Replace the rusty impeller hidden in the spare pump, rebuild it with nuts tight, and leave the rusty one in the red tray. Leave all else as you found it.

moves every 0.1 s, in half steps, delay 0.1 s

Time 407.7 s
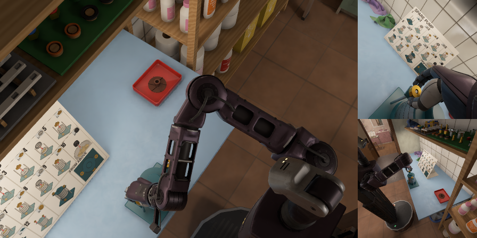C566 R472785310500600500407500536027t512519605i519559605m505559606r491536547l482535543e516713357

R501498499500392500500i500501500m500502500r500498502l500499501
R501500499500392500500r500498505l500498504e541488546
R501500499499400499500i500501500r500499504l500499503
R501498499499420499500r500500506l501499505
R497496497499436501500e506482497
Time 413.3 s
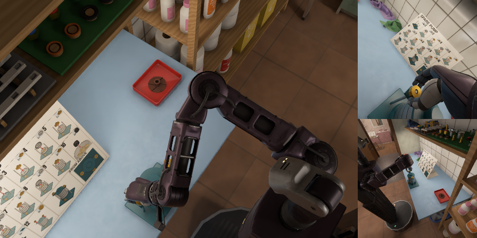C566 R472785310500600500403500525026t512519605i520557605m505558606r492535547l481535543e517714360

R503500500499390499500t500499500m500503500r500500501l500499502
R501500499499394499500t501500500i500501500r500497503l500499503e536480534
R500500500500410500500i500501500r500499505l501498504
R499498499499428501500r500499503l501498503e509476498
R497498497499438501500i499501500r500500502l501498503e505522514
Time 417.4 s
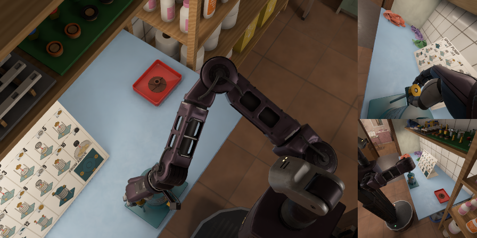C566 R472786310500600500401500490021t513523604i520557605m506556605r492534548l482535543e524715370

R499500496501610501500r499501500
R500498497501600501500e458480414
R500498497503564500500
hold
R500498497501506499500r500501499
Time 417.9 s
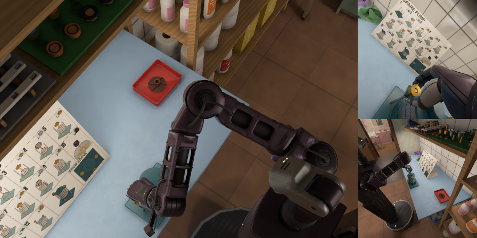C566 R472786310500600500420499560021t513522605i520557605m505555605r491535547l482535543e514712353

R500498497500502500500
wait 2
Rt501506499i500497500m500497499
R499498499500496500500t500499500i500501500m500501500
R499498499500470497500t500498500i500502500m500502500e511512530
R499500499500430497500t500496500i500505500m500504500e528526567
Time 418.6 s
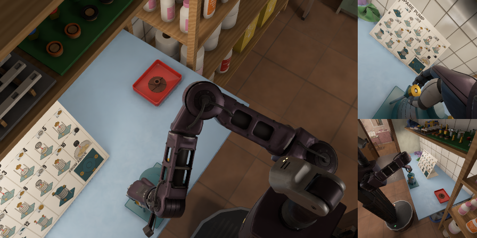C566 R472786310499600500420499560023t512521605i520557605m505556606r491536547l482535543e514712353

R500500500500402500500i500504500m500504500
R503500500500392500500t500497500i500501500
R503500500500390500500e548496562
R503502497499390499500i500499500m500501500r500500501l500498502
R501500499499404499500i500501500r500498505l500498504
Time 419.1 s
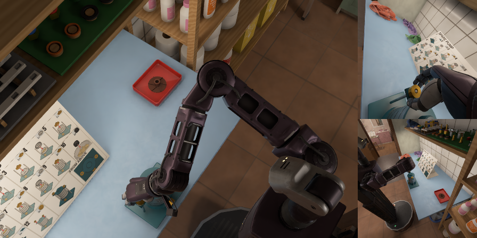C566 R472786310500600501401501485031t512517605i520560605m505561606r491536547l482535543e523715369

R499498499499420501500r500499504l500499503
R496496498499434501500r500498504l500500502e507500507
R496498498500436500500t500501500r500500504l500501503e503550524
R499500499500430500500
R501500499499422499500
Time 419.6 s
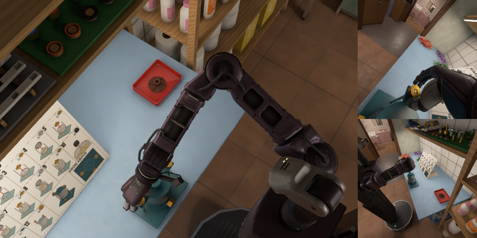C566 R472785310500600501434501425032t512517605i520561605m505561606r492534552l481533547e527715373

R501500499499414499500r500500502
R502500496500402500500
R502500496500394500500e454548452
R502500496500390500500
R499500496500410500500
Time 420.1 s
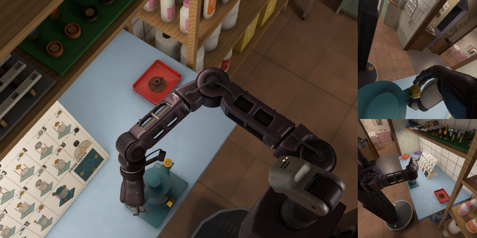C566 R472786310500600500508500400031t512517605i520561605m505561606r492534556l481534549e521735371

R499500496501452501500
R501500499503484500500
hold
hold
hold
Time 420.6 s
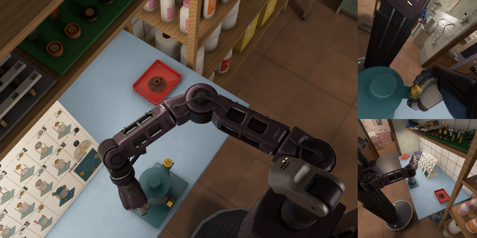C566 R472786310500600500547500412031t512517605i520561605m505561606r492534556l481534549e515737362

hold
Re500484500
Rt500506500i500495500m500494500l501499501
R500498497
Rt500506500i500495500m500494500
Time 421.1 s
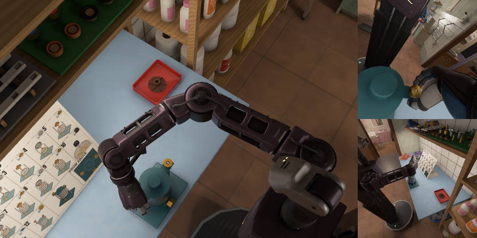C566 R472786310500600500547500412026t512520605i520559605m505559606r492534556l482533549e515735362

Rt500501500i500495500m500499500
R500500497500502500500t500504499i500498500m500497499
R500500497500504500500t501509498i499496499m500495498r500500498l500500499
R501500499501512501500t501513496i499495498m500493497l500500498
R501500499501546501500t501511497i499496499m500495498r500500497
R501500499501582501500t501511497i499495499m499494498l501500498
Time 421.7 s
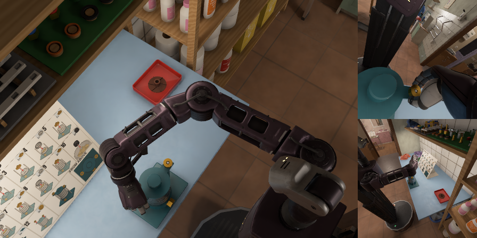C566 R472786310500600501540501408021t512522605i520556605m506556605r492534554l482533548e515735363

R501498499499604501500r500500498l501501498e553466565
R501498499499606501500t501512497i499494498r500500498
R500498497499598501500t501513497m500493498r500500498l500500498
R500500497499584501500t502515496i499493498m500492497r500500498l500500498e519404497
R499500496499576501500r500500498
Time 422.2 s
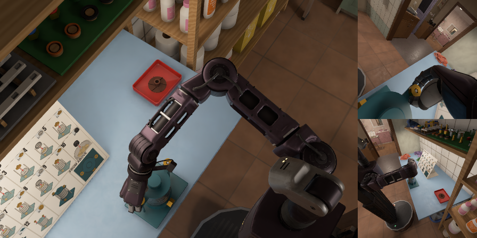C566 R472786310500600501457501410021t512522604i520556605m505556605r492534551l482534546e526725375

R499498499500566500500m500493498r500500498l500500498e498392450
R501500499499556499500r500501498l500501498e499444469
R502500496499552499500e500502503
R500500497500556500500e499548525
R499500499501576501500
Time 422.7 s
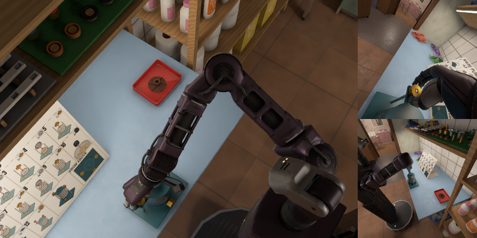C566 R472786310501600500417501444021t511523604i520556605m505556606r492535548l482535543e526707369

R499500499501596501500m500492497r500501499
R499498499500608503500
R497500497499610501500e454498437
R497500497500610500500
R499498499503602500500e456480413
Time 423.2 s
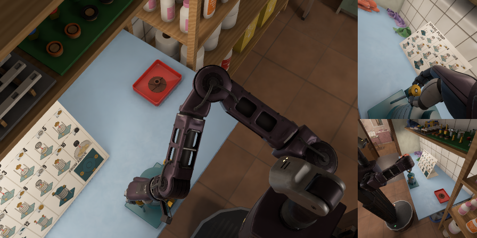C566 R472786310500600499403500526021t512522605i520556605m505555605r492535547l482535543e519715364

R499498499503568500500e472480433
R499498499503530500500
R500498500
Rt505515496r499501499
hold
